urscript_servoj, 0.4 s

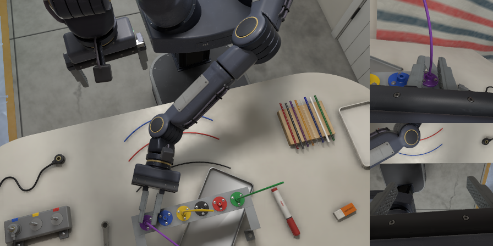R joints 29 -4 21 94 -18 87 -8, 350 -352 371, 0 0 -100, 0 -100 0, 110. L joints -37 104 33 37 10 -45 -45, 617 -389 141, 87 -48 -4, -47 -86 19, 20. Torso joints 540. Camera 698 -320 941, -33 11 -94, 32 95 -1
servoj([0.5077, -0.0690, 0.3586, 1.6377, -0.3216, 1.5179, -0.1393]) # right
rq_move(0) # right
servoj([-0.6537, 1.8223, 0.5742, 0.6380, 0.1774, -0.7863, -0.7859]) # left
rq_move(209) # left
set_torso([0.540])

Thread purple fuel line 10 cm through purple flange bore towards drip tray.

servoj([-0.6042, 1.6975, 0.6822, 0.6802, 0.3068, -0.6903, -0.7455]) # left
